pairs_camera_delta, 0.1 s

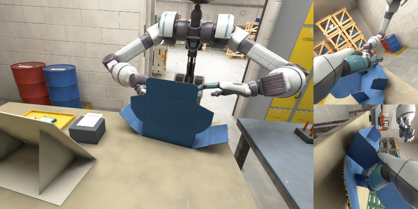R -45 89 828, -25 87 -43, 96 16 -23, 0, tips 21 48 152, 31 65 155, 6 65 154. L 265 -1 792, -50 70 51, 80 59 -2, 73, tips 99 -72 127, 35 -165 133, 6 -165 145. Base. Camera 498, 6 -90 -44

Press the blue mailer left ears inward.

R: position x=-1 y=+6 z=+3 rotation rx=+0.9 ry=+0.1 rz=-0.1 thumb thumb_x=+10 thumb_y=+30 thumb_z=-14 index index_x=-3 index_y=-24 index_z=-11 middle middle_x=+1 middle_y=-8 middle_z=-4 | L: position x=+0 y=+1 z=-1 rotation rx=+0.0 ry=+0.1 rz=+0.0 grip=-40 thumb thumb_x=-24 thumb_y=-55 thumb_z=-35 index index_x=+2 index_y=-9 index_z=-9 middle middle_x=+0 middle_y=-20 middle_z=-15 | base forward=+0 left=+0 turn_left=+0.0
